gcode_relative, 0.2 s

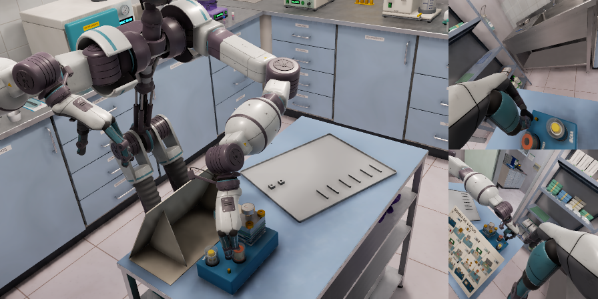R 447 -499 465, -1 1 -100, 94 35 0, 119, tips 21 -14 152, 30 130 154, 6 130 155. L 701 -338 156, -1 1 -100, -75 66 1, 7, tips 22 -37 153, 24 -74 155, 9 -56 78. Base. Camera 1390 -997 1075, -60 60 -53, 74 67 -8

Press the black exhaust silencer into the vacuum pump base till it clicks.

T2 G91 G1 X1.3 Y-4.9 Z-19.4 A0.0 B0.0 C0.0 S0.0
